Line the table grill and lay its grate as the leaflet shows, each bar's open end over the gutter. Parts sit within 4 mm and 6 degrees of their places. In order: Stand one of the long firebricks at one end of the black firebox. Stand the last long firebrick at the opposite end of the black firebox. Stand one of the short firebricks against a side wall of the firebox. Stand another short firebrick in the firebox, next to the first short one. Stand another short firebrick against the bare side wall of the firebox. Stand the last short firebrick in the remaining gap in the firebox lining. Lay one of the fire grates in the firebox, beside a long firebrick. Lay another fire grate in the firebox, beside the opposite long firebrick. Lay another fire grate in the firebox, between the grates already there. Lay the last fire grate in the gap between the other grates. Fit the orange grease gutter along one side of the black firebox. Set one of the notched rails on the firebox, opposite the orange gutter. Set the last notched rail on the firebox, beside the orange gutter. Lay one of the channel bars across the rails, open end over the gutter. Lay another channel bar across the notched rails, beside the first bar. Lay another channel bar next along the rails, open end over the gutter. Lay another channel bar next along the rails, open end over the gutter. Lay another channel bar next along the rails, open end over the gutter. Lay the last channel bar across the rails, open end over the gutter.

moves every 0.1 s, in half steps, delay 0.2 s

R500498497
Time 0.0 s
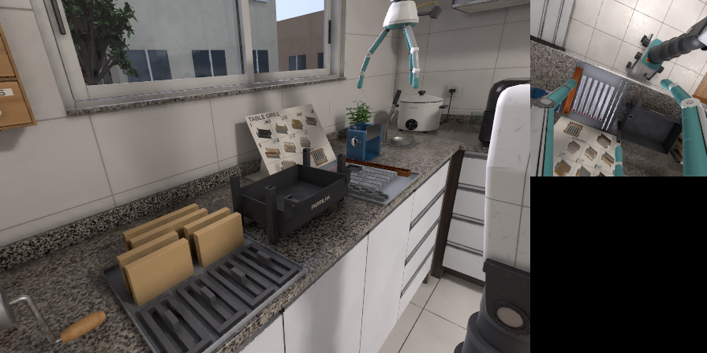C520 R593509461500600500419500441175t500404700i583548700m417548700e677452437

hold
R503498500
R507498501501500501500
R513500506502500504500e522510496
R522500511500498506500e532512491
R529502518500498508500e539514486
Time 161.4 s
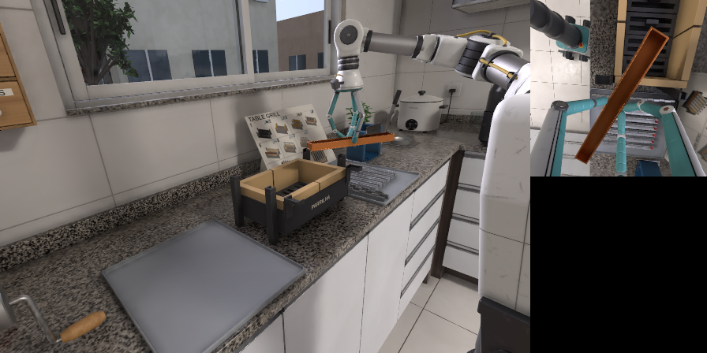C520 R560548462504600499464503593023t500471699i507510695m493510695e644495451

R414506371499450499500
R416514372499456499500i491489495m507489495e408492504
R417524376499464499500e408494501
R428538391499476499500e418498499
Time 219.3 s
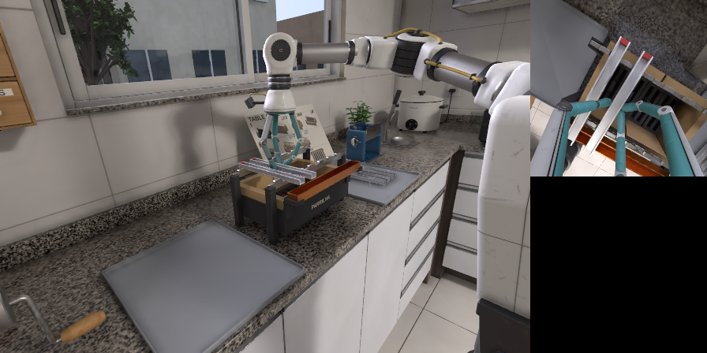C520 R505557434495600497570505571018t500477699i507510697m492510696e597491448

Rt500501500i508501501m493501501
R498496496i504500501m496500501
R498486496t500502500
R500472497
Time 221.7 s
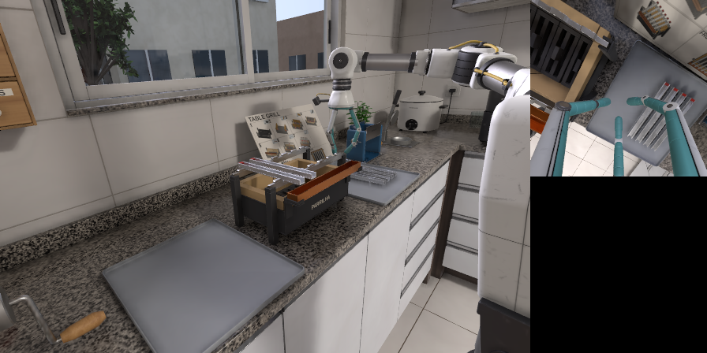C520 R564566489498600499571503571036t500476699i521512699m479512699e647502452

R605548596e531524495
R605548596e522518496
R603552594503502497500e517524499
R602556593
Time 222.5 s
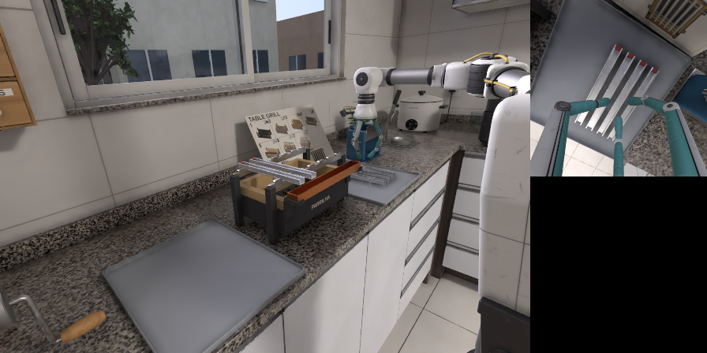C520 R593581517500600499571501570036t500476699i521512699m479512699e654509451

R515522510
R506512502
hold
hold
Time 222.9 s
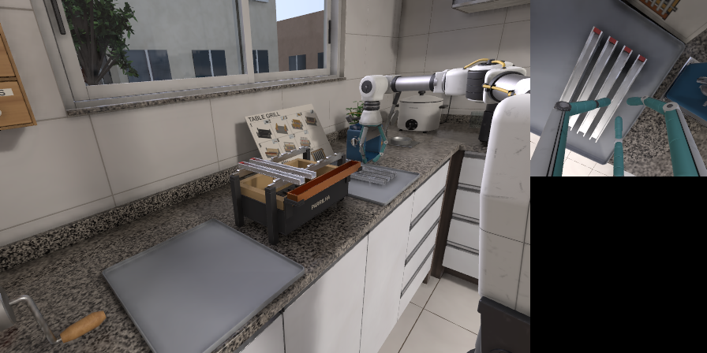C520 R600588524500600500571500570036t500476699i521512699m479512699e653512451

hold
R498496496
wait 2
R498502496
R497510495
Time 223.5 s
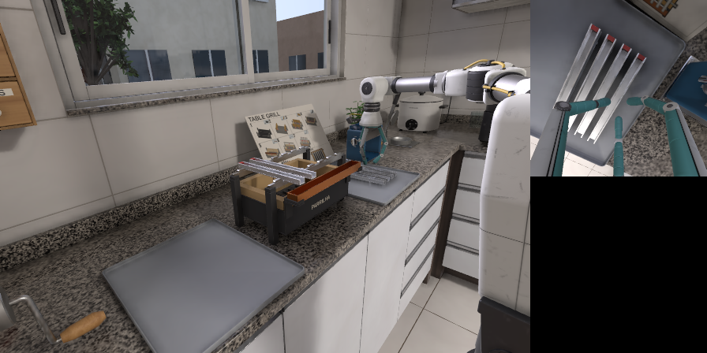C520 R601588524500600500572500570036t500476699i521512699m479512699e653512451

R497518495
R497524495
R498522496
R500520497
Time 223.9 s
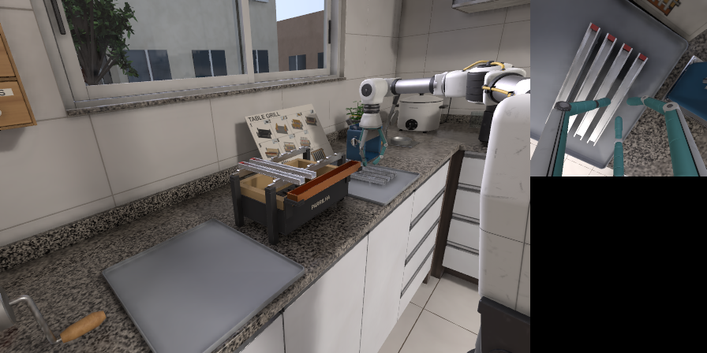C520 R600591524500600500572500570036t500476699i521512699m479512699e653513451

R501514499
R504508501t500502500i498499500m502499500
R504508501t500504500i496498500m507496500
R503508500t500504500m504498500
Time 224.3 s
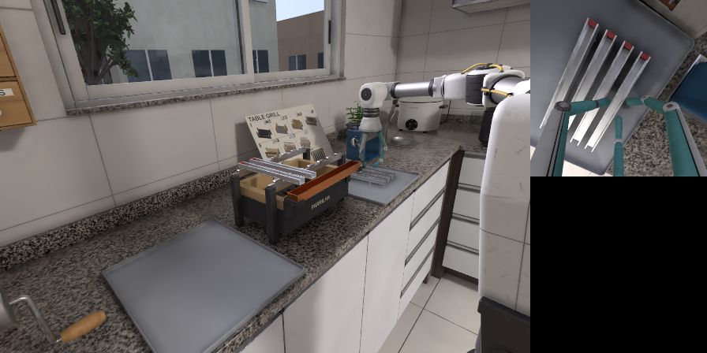C520 R600594524500600500572500570036t500476699i521512699m479512699e653514451

Rt500504500i496498500m504498500
Rt500499500i496497500m503498500
Ri496497500
Rt500506498i494496498m506496498
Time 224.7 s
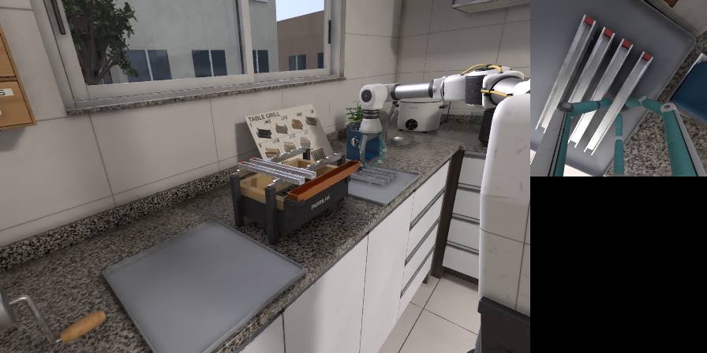C520 R601595525500600500572500570026t500479700i516510699m484510699e653515451

Rt500514496i488493495m512492495
Rt500519494i483489492m518489492
Rm514488493
R500484494t500519495i492488496m509488496
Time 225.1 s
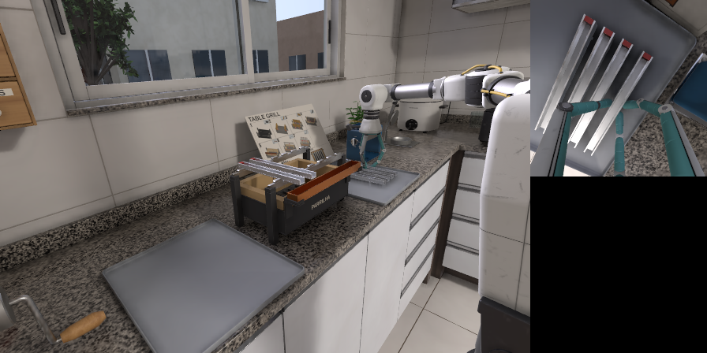C520 R601596525500600500572500570014t500480699i507508697m493508697e653515451

R500468494t500518495i490489495m510489495
R495438490
R488412487
R473386473
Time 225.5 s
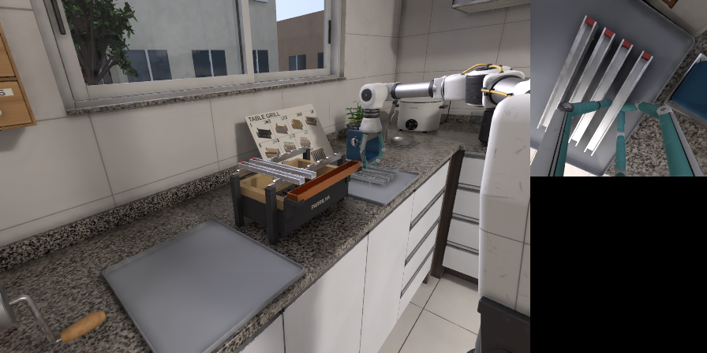C520 R601594524500600500571500570013t500481699i506508696m495508696e653514451

R458372457e491452498
R440370441497498500500e487450497
R428376428e484450497
R414392416497500500500
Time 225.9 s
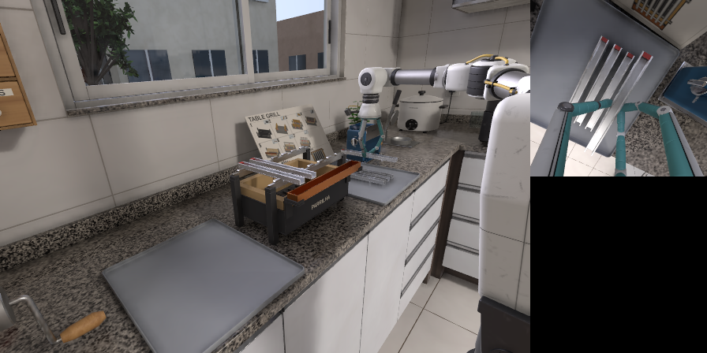C520 R596575520499600500571500570013t500481699i505508696m495508696e654507450

R405404408
R399418400499500501500
R395430396
R393442394497500503500
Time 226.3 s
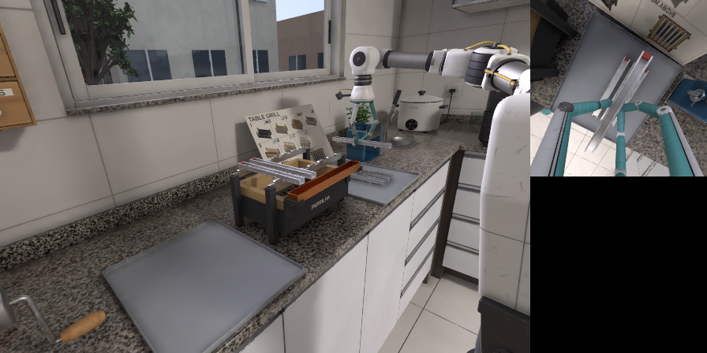C520 R584561509499600499571501570013t500481699i505508696m495508696e651501450

R390448392e456472504
R389456391
R386460388
R386464388497500500500m509488495
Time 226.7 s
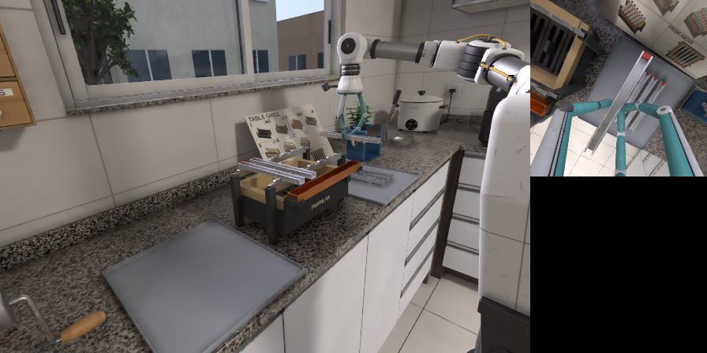C520 R567553493498600499571502570013t500481699i505508696m495508696e646497451

R386468388
R386472388497500503500
R386474388e422478500
R384478387497500503500e418476496
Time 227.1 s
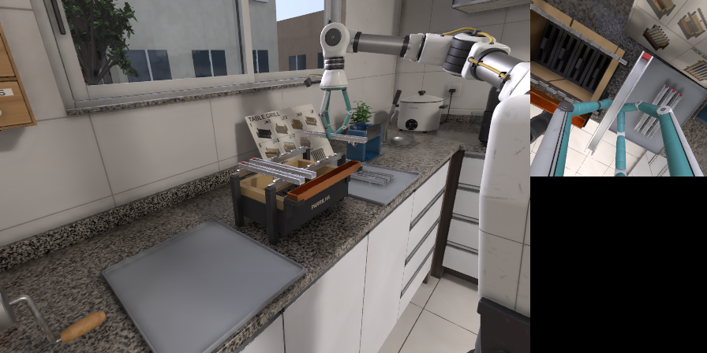C520 R550547476498600498571503570013t500481699i505508696m495508696e636493451

R384480387
R384488387
R386496388
R396512397
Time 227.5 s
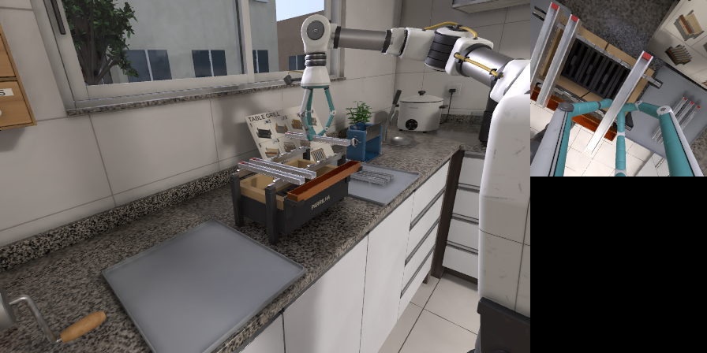C520 R530544457497600497571504570013t500481699i505508696m495508696e619488451

R413528412499500501500
R440536438
R465534464
R486524482
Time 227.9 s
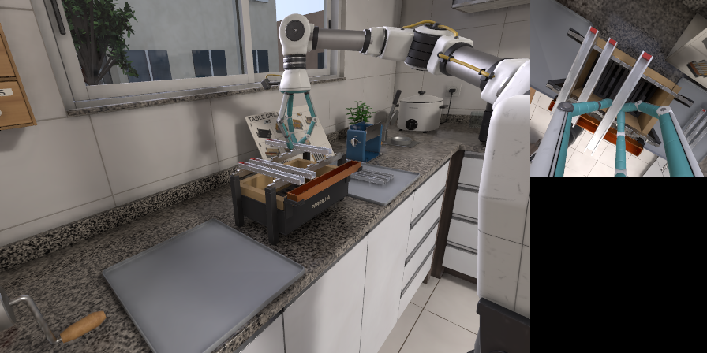C520 R516547445497600497571504570013t500481699i505508696m495508696e608487449

R497514492
hold
Ri491488495m508487495
hold
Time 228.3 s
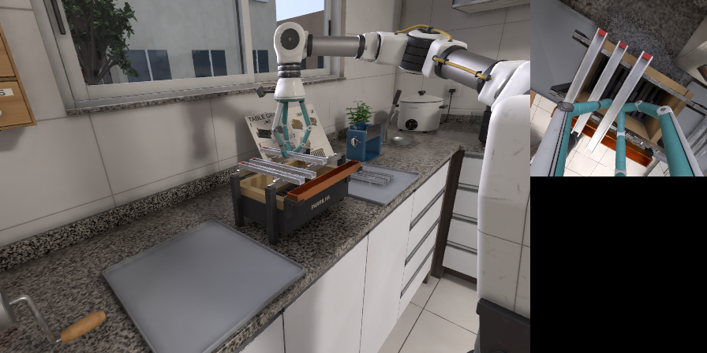C520 R513551442497600496571505570013t500481699i505508696m495508696e604489449

R500498497
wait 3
R498500496
R500504497499500501500
R500508497
R500512497
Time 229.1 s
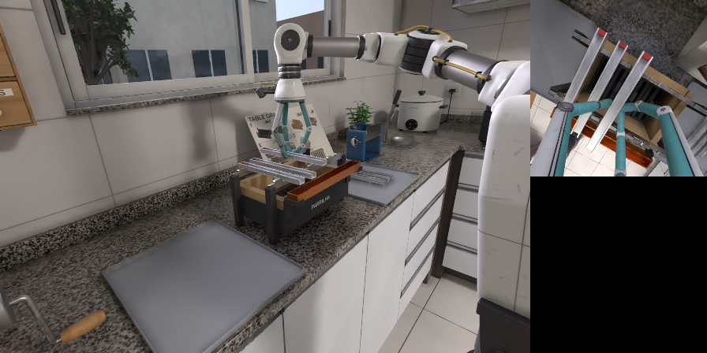C520 R513551442497600496571505570013t500481699i505508696m495508696e604490449

R500516497e506504502
R498520496
R498520496
R498516496
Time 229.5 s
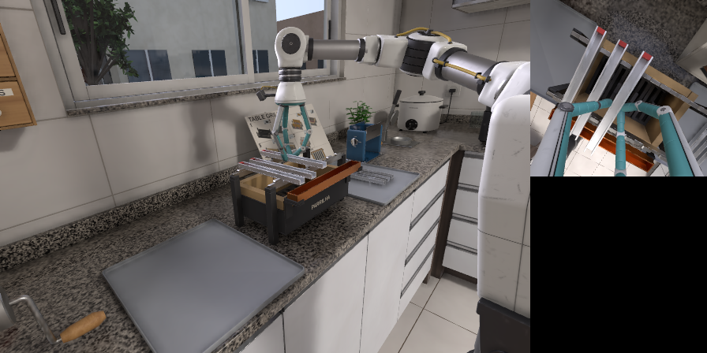C520 R513554442496600495571506570013t500481699i505508696m495508696e605490450

R500512497
hold
hold
hold
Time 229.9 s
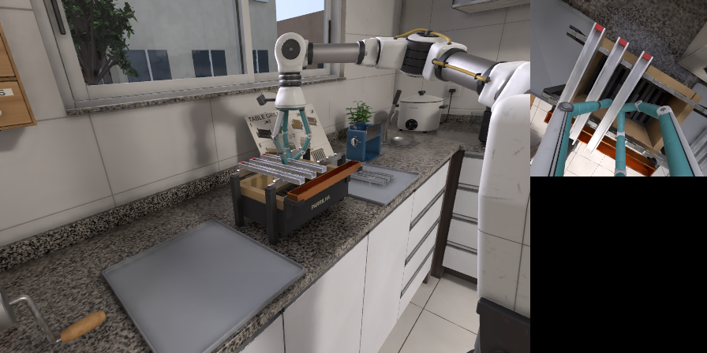C520 R513557442496600495571506570013t500481699i505508696m495508696e605491450

hold
Rt500509497i496494498m504493498
Rt500499500i500500501m500500501
Ri501500500m499500500
Rt500499500i501501500m499501500
Rt500499500i502501500m498501500
Rt500498500i503501500m497501500
Rt500495500i510503501m490503501
Rt500496500i511502502m489503502
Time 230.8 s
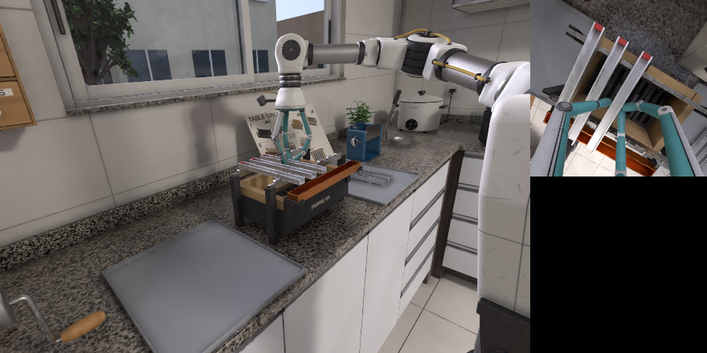C520 R513557442496600495571506570018t500478699i507510697m493510697e605491450

Rt500499500i509502502m490502502
Rt500502500i505501501
R501492496m497500500
R501480496m498500500
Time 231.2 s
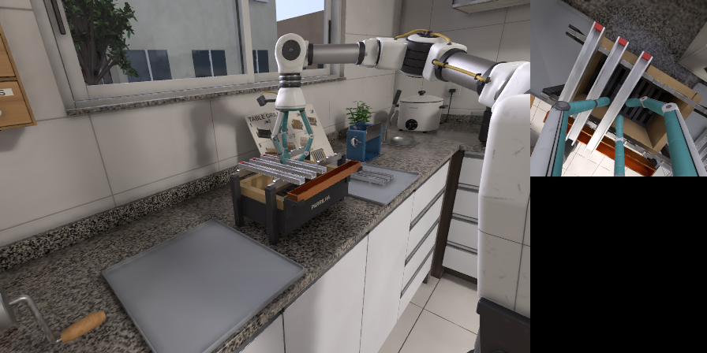C520 R513557442496600495571506570034t500474699i519512699m481512699e605491450

R503464500i501500500
R507452504
R524454518
R548466540
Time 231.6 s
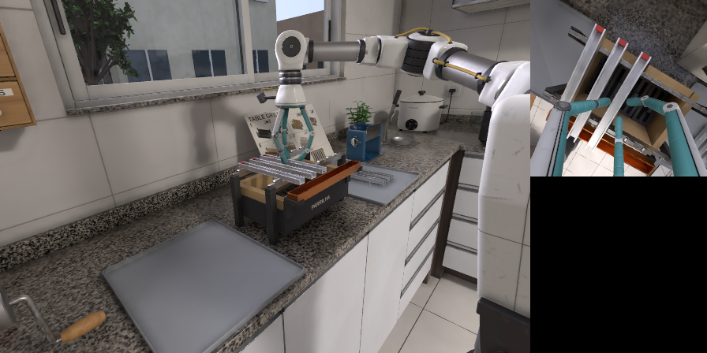C520 R514554442496600495571506570035t500476699i520513699m479512699e605491450

R572488564
R593508582501500499500
R602524593
R608534596503500497500e594526511
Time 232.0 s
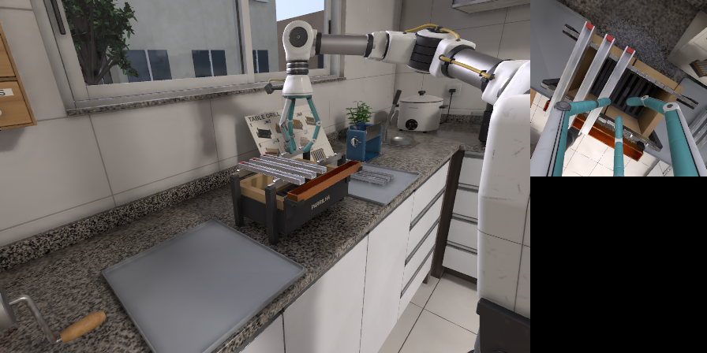C520 R521549448496600496571506570035t500476699i521513699m479512699e610489450

R609540597503500497500
R609542597
R609542597503500497500
R608544598504500496500
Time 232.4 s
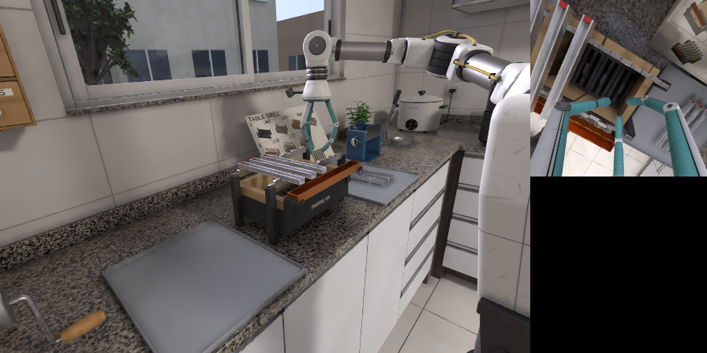C520 R537555464496600496571505570035t500476699i521513699m479512699e625493453

R606546597
R606548594e569530494
R606552594503500497500e566526492
R606556594504500498500e560530492
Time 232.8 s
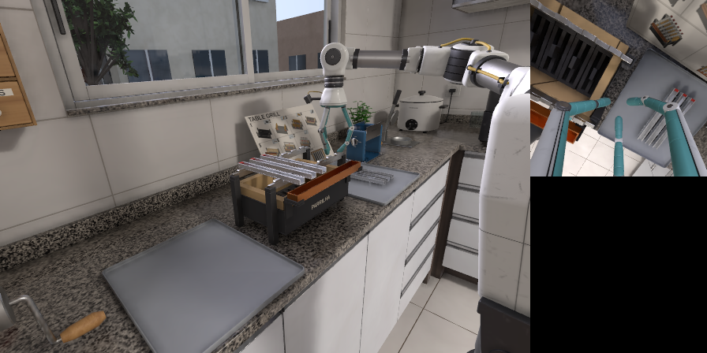C520 R554562479498600498571503570036t500476699i521513699m479512699e638498453

R603564592505500497500e551534494
R599574588e545538494
R587580577
R570586562
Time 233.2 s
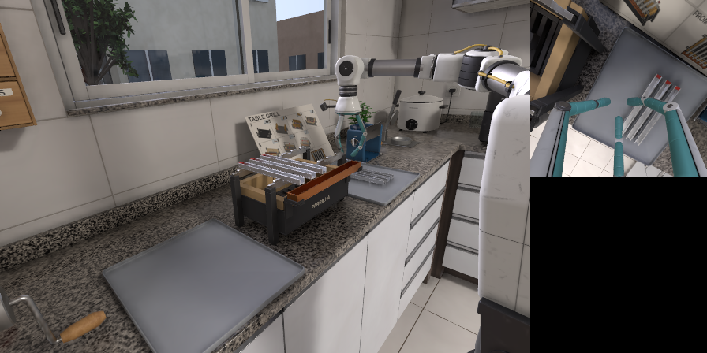C520 R570571494499600499571502570036t500476699i521513699m479512699e647503452

R551578542
R530560524
R515540510
hold
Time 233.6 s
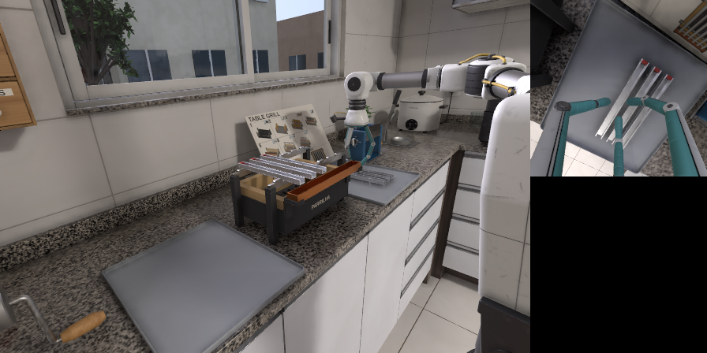C520 R580584504500600499571501570036t500476699i521513699m479512699e652508451

R501510499
hold
hold
hold
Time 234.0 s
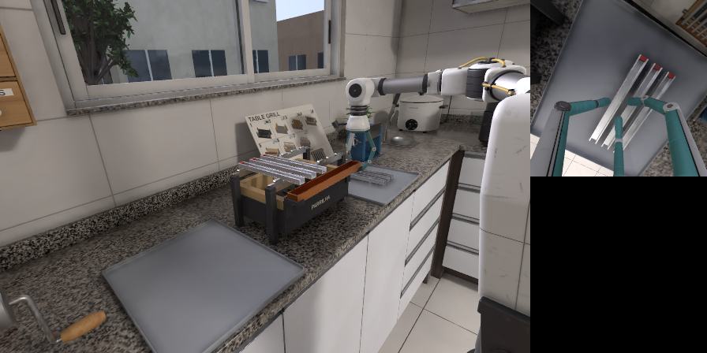C520 R582588505500600500571500570036t500476699i521513699m479512699e653510451

hold
R498502496
R498510496
R498520496
R500526497
R500524497
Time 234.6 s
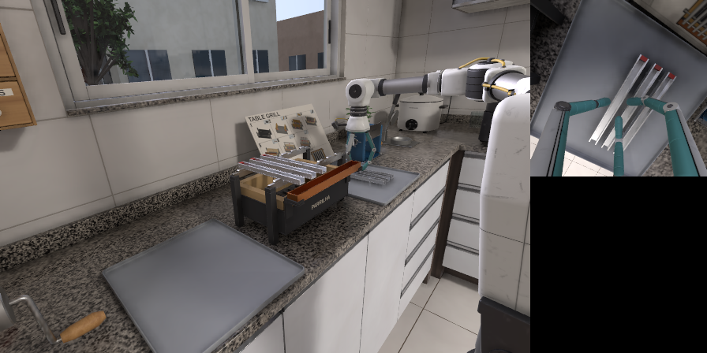C520 R582589505500600500571500570036t500476699i521513699m479512699e653511451

R500520497
R497512495
R495508493t500502500i499499500m501499500
R495508493t500505500i497498500m503498500
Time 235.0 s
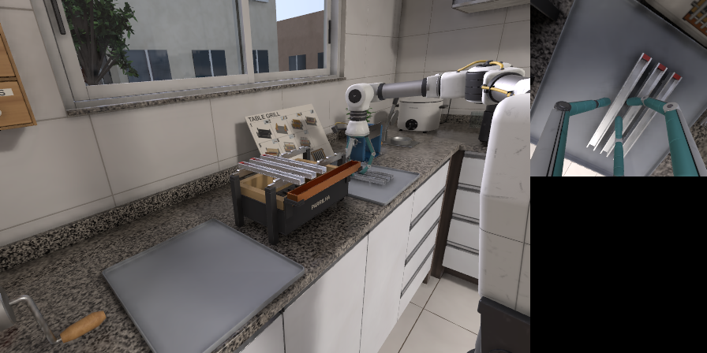C520 R582593505500600500571500570036t500476699i521513699m479512699e653512451

R497508495
R498506496t500505500i497498500m503498500
Rt500505500i497498500m503498500
Rt500499500i501500500m503497500
